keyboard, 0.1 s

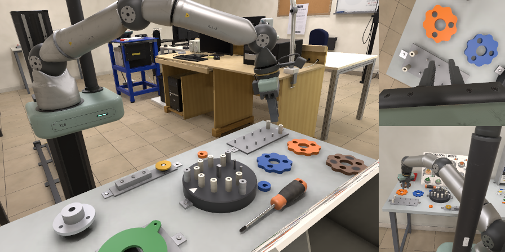R 237 290 702, 21 98 -5, -33 2 -94, 26. Base. Camera 389, -2 40 92, 100 6 0

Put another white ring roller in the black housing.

> d12 f7 w19 k1 q3 l1
